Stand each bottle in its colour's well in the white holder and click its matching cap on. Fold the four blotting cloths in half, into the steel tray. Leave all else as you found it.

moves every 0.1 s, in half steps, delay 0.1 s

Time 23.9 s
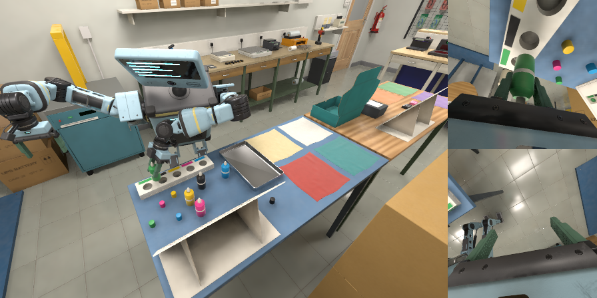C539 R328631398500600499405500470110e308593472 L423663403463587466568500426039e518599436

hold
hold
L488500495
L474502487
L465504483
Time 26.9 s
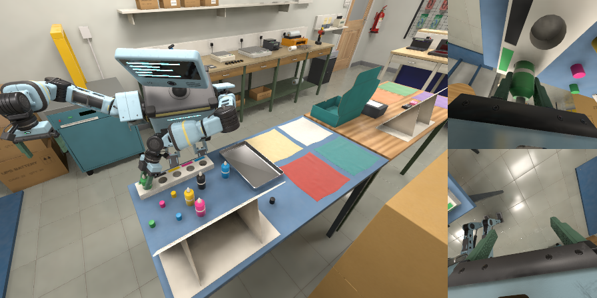C539 R328631398500600499405500470110e308593472 L412676397463586466568500426039e506610432

hold
hold
hold
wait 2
L501500502500500500521
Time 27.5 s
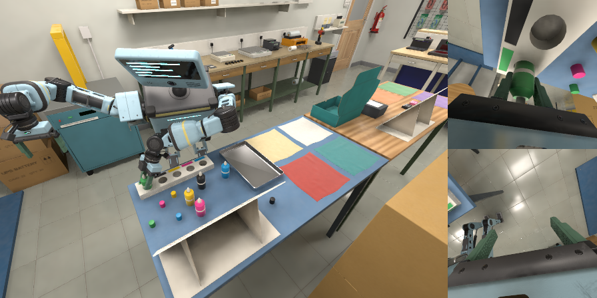C539 R328631398500600499405500470110e308593472 L412676397463586466568500426039e506610432

hold
hold
hold
hold
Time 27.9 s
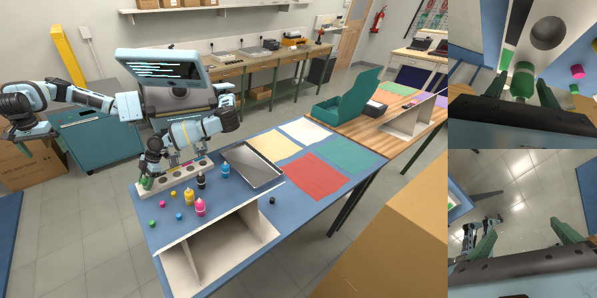C539 R328631398500600499405500470110e308593472 L412676398463586466568500426060e506610432

hold
L507476508
L513450520
L526432527
L537424530
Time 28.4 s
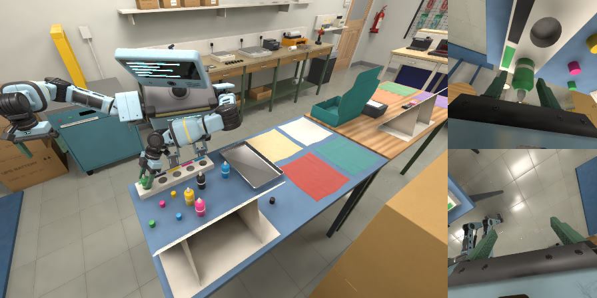C539 R328631398500600499405500470110e308593472 L414671399463586466568500426060e508607433

L550432529503504496500
L564444524505510493500
L579454515507512492500
L592458506507514492500e579486527
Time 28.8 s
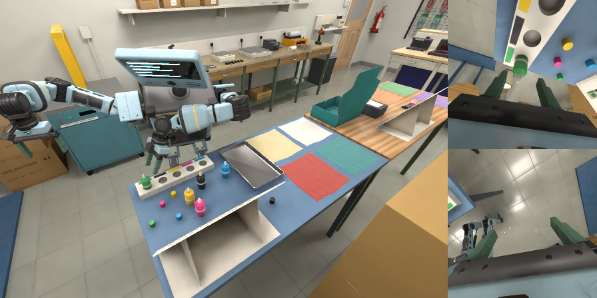C539 R328631398500600499405500470110e308593472 L424656405464588468565499424060e520599437

L602464498509514491500e584492531
L608472493509514491500e581504531
L608484493507514492500e577510533
L605494496507516492500
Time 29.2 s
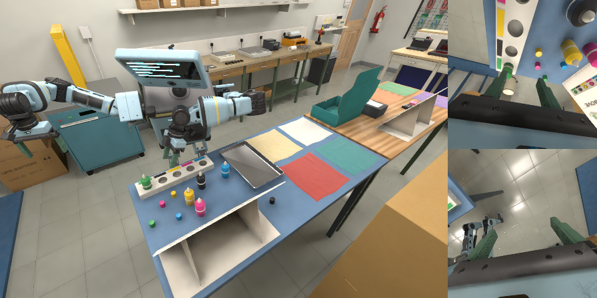C539 R328631398500600499405500470110e308593472 L446648406467591476557499418060e537597443

L604500502506518490500
L604500502505520488500
L605502504503522489500
L607502503503522489500
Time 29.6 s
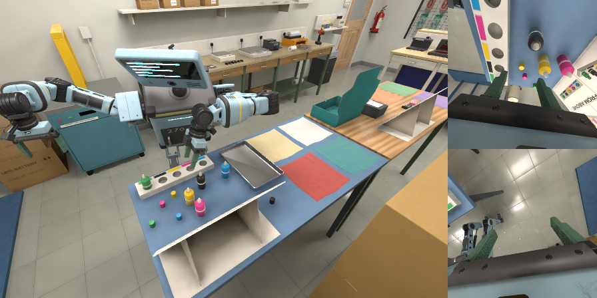C539 R328631398500600499405500470110e308593472 L469647405471594484546499411060e553601451

L609502503503520489500e552512544
L608500502503520489500e548510545
L607500500504520491500e541512541
L606502498504520491500e534512536
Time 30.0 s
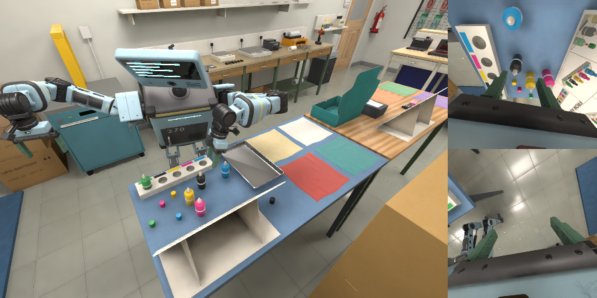C539 R328631398500600499405500470110e308593472 L492647406475596490531498405060e565605460

L603502496503520489500
L600500490503522489500
L594500484503522489500
L591502479503520489500
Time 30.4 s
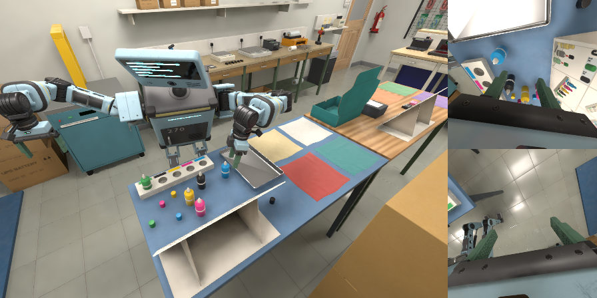C539 R328631398500600499405500470110e308593472 L515647405481598496515499401060e571608467

L588506474502520487500
L584514470500522488500
L582530462498522488500e496504493
L581542455498520488500
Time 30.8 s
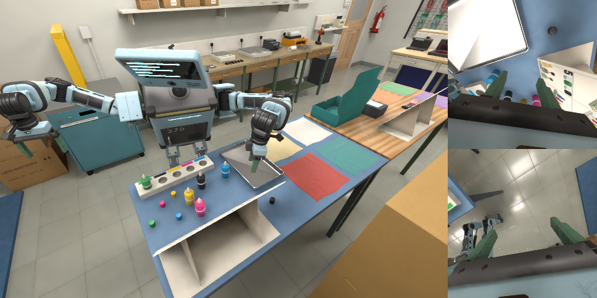C539 R328631398500600499405500470110e308593472 L534649399488599500499500400060e572610468

L579550452499520487500
L573556450499520487500
L558550456499516489500
L537534468498512492500
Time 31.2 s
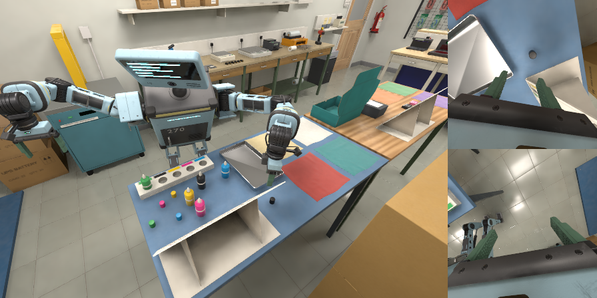C539 R328631398500600499405500470110e308594472 L551659389497600501484501401060e570613463

L518516483
L506504494
hold
hold
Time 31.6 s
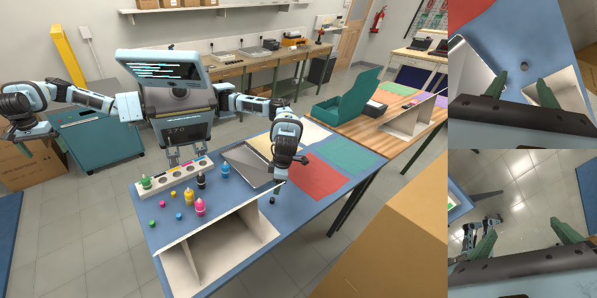C539 R328631398500600499405500470110e308594472 L556664385500600500478500402060e568615461

hold
R500502500
R501506497501500497500
R504510495500500496500
R507516492501500493500e491518491
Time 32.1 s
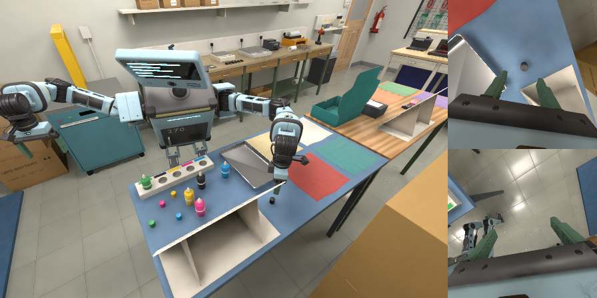C539 R328632398501600500405501470110e308594472 L556664385500600500479500402060e568615461

R512522489501498490500e487530484
R515528485500498488500e489532483
R518534483500498488500e490536478
R523536480501496486500e488546475
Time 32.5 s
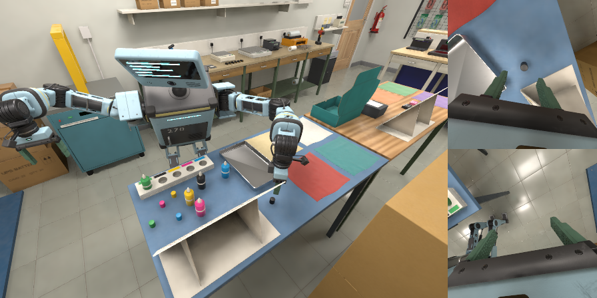C539 R331637395509600500405508469110e306599469 L556664385500600500479500402060e568615461

R532538475502494483500e491548466
R540542473504494482500e493550463
R548544471504494482500e496554456
R555542467503492480500e501556452
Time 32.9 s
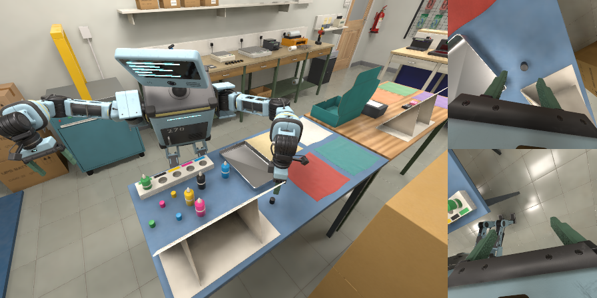C539 R338646390521598503408521466110e304609462 L556664385500600500479500402060e568615461

R566540466503490480500e505560447
R576540465504488482500e513556440
R588536465504486482500
R596532467504484482500
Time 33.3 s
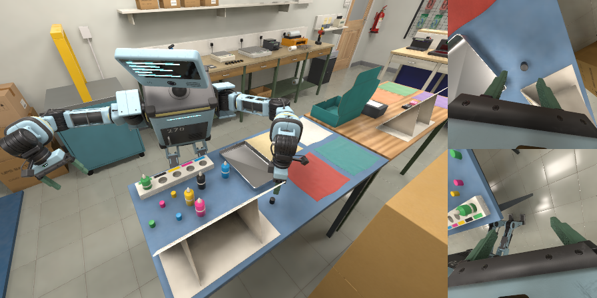C539 R354654383534594508415534459110e305622450 L556664385500600500479500402060e568615461

R606524469503482485500e534544424
R613518472502480487500e542536424
R623510475500478488500e553530418 L500500500
R627508482501476490500e560524419
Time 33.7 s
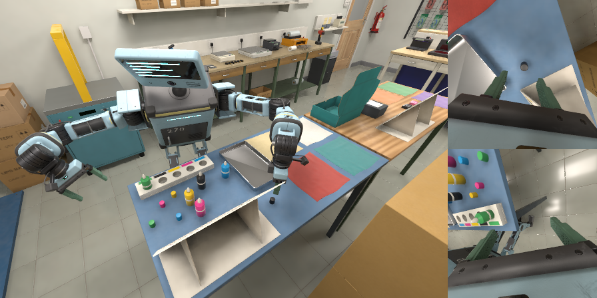C539 R378659376543589515427544449110e313632433 L556664385500600500478500402060e568615461

R628500488501476493500e565510423
R631494496498476496500e571506426
R631488505497474499500e578500430
R629486513496474500500e584488433
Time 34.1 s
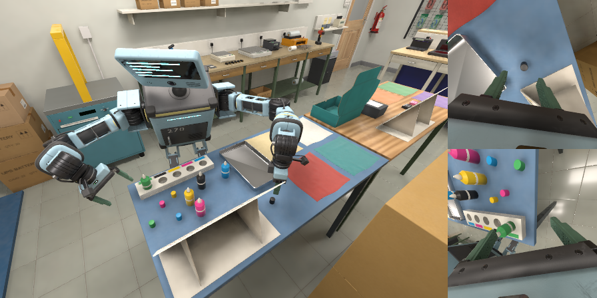C539 R406659375543587523439547436110e328635416 L556664385500600500479500402060e568615461

R624484518493474504500e584480442
R619482525492476507500e589470446
R614482533490476508500e593466453
R606484535489478509500e587458463
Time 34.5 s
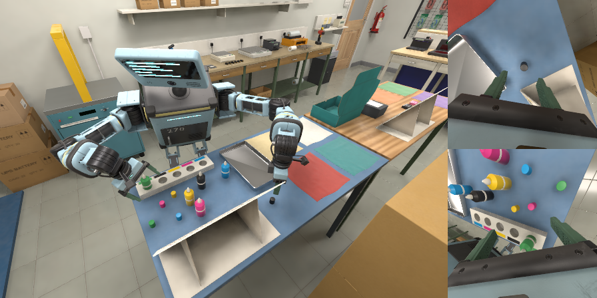C539 R433655379534590527451541423110e347631402 L556664385500600500479500402060e568615461

R598484537487478509500e589452471
R587488541488480511500e584456479
R581486542486482512500e584454486
R571492541486482512500e578456491
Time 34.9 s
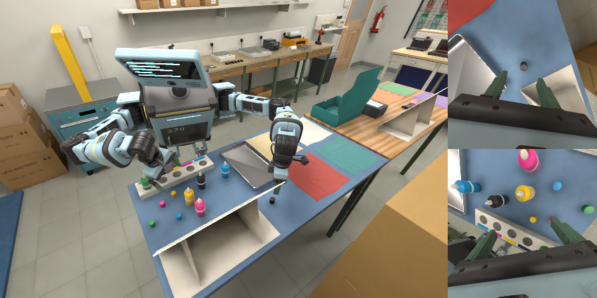C539 R454652388522595523461530413110e366621395 L556664385500600500479500402060e568615461

R564490538485484510500e572456499
R555498538486486512500e568458503
R549498535483488511500e566458507
R542498530485490510500e556462510
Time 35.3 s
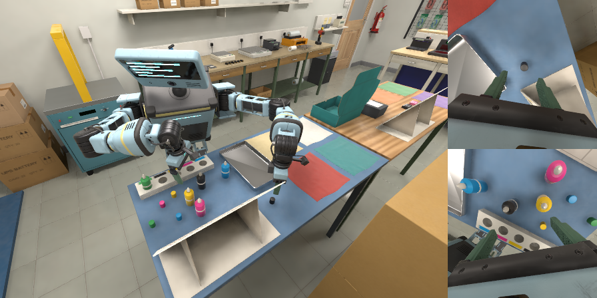C539 R467651397511598514470516406110e383612395 L556664385500600500479500402060e568615461

R533502527487490509500e550468511
R529500523489492509500e543476511
R522500520490494508500e535480510
R518502515491494505500e526478511
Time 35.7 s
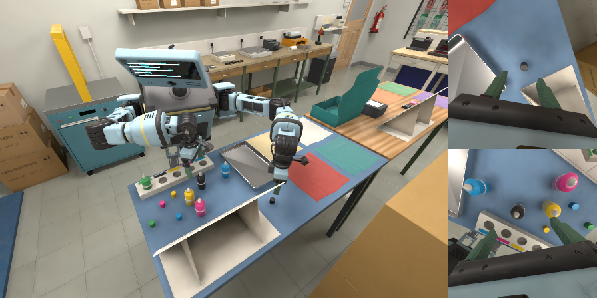C539 R475651402503600505476505403110e394605397 L556664385500600500479500402060e568615461

R513502511493496504500
R508500507496498502500
R504500503498498501500
R503500501
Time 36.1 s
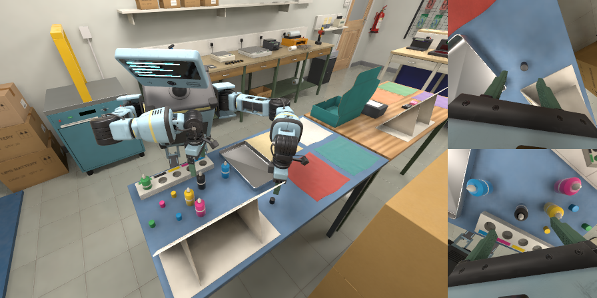C539 R477651405500600500478500402110e399601398 L556664385500600500479500402060e568615461

hold
R500500500
hold
R500502500500500500460
R500514500500500500460
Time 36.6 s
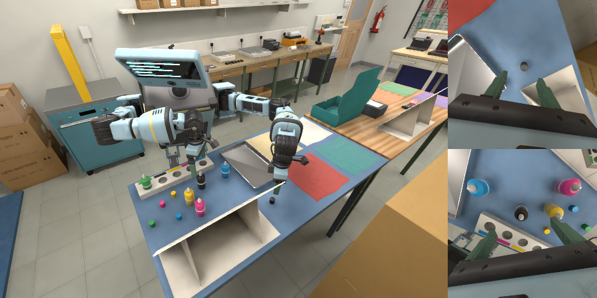C539 R477651405500600500479500402110e399601399 L556664385500600500479500402060e568615461

R501526502500500500462
R503538501
R503546501
R500552500
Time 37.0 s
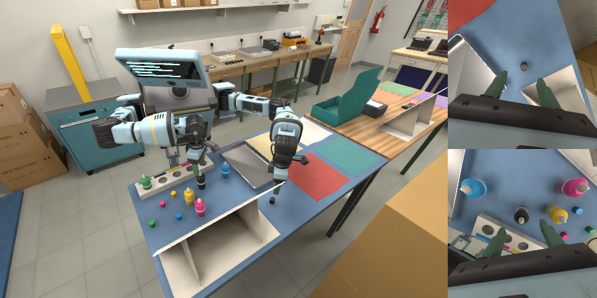C539 R477658405500600500479500402068e400604398 L556664385500600500479500402060e568615461

R500552500e504520495
R500550500e505516497
R500550500
R500550500500500500500
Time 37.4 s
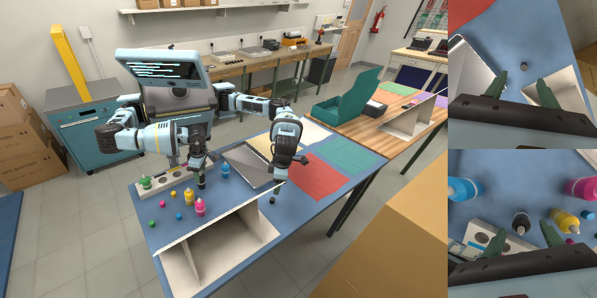C539 R478669405500600500479500402068e400609397 L556664385500600500479500402060e568615461

R500548500
R500538500
R500524500
R500512500
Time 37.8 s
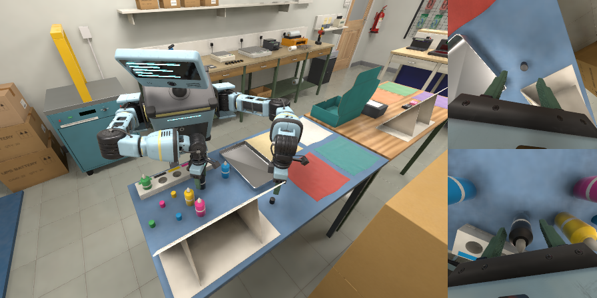C539 R478678405500600500479500402068e400614396 L556664385500600500479500402060e568615461

hold
hold
R500500500500500500494
hold
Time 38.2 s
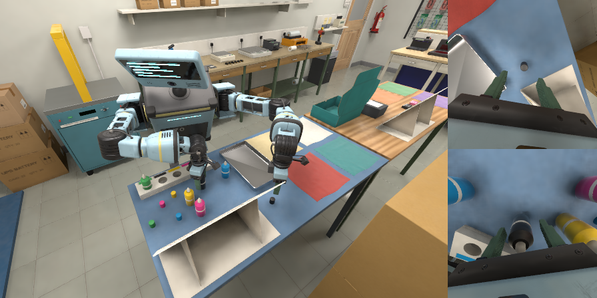C539 R478679405500600500479500402067e400615395 L556664385500600500479500402060e568615461

R500500500500502500494
hold
R500500500500500500494
hold
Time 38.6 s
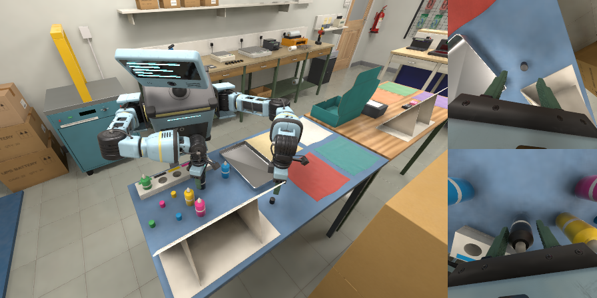C539 R478679405500600500478500402050e400615395 L556664385500600500479500402060e568615461

R500500500500500500494
hold
R500500500500500500494
hold
